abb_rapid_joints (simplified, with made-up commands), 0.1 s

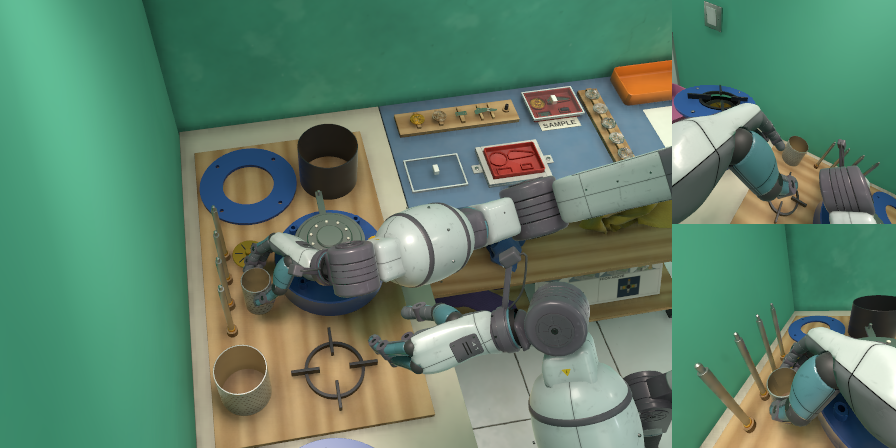R joints 69 18 -33 81 -10 -85 116, 965 -231 886, 63 13 -76, 20 -98 0, 52, tips 22 21 153, 30 93 154, 6 94 155. L joints 67 20 -39 126 7 -95 104, 734 -14 1079, 49 -59 -64, -77 -64 0, 31, tips 21 -23 153, 22 -94 155, 9 -55 93. Torso joints 441. Base. Camera 852 490 2049, -3 -59 -81, -100 7 -1
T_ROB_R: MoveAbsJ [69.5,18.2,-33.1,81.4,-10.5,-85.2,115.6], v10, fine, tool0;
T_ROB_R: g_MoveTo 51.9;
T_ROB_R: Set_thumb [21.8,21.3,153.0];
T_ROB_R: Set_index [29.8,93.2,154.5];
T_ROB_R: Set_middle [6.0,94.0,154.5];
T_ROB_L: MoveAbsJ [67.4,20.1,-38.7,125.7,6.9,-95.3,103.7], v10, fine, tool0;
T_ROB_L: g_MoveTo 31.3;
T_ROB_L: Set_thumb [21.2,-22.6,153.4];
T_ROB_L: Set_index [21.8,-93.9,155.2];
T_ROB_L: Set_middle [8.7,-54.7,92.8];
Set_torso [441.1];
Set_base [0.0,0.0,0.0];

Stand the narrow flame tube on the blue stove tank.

T_ROB_R: g_MoveTo 36.9;
T_ROB_R: Set_thumb [22.6,34.6,152.1];
T_ROB_R: Set_index [29.7,84.0,153.6];
T_ROB_R: Set_middle [6.0,88.0,153.5];
T_ROB_L: g_MoveTo 31.2;
T_ROB_L: Set_thumb [21.4,-22.3,153.4];
T_ROB_L: Set_index [21.8,-94.1,155.2];
T_ROB_L: Set_middle [8.6,-54.7,92.9];
Set_base [-0.1,0.0,0.0];
